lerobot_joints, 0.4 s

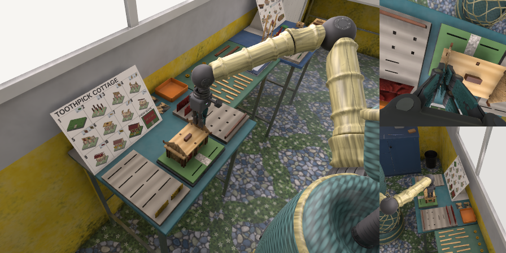R joints 132 47 49 117 -68 -72 51, 651 -221 143, 0 0 -100, -10 100 0, 3. Torso joints 510. Camera 193 370 890, 45 -52 -72, -74 -68 3
{"j1.pos": 132.1, "j2.pos": 47.0, "j3.pos": 48.8, "j4.pos": 116.8, "j5.pos": -68.3, "j6.pos": -71.5, "j7.pos": 50.6, "grip.pos": 3, "t1.pos": 510.4}

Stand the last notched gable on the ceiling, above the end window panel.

{"j1.pos": 131.8, "j2.pos": 46.8, "j3.pos": 48.5, "j4.pos": 116.8, "j5.pos": -68.6, "j6.pos": -71.1, "j7.pos": 50.8, "grip.pos": 0, "t1.pos": 510.4}
